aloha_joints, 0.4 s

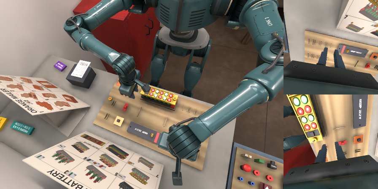R joints 83 34 -86 106 -95 91 -18, 431 -109 120, 0 0 -100, 100 -1 0, 28. L joints 101 15 -114 55 -69 79 35, 603 133 143, 0 0 -100, -1 -100 0, 22. Torso joints 397. Base. Camera 663 97 701, -37 -26 -89, -38 92 -11
[1.759, 0.260, -1.994, 0.958, -1.200, 1.373, 0.611, 0.20, 1.456, 0.600, -1.508, 1.850, -1.666, 1.590, -0.310, 0.25, 0.397, 0.000, 0.000, 0.000]

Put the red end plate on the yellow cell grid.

[1.759, 0.261, -1.995, 0.960, -1.201, 1.373, 0.611, 0.20, 1.384, 0.642, -1.543, 1.658, -1.732, 1.497, -0.536, 0.25, 0.397, 0.000, 0.000, 0.000]
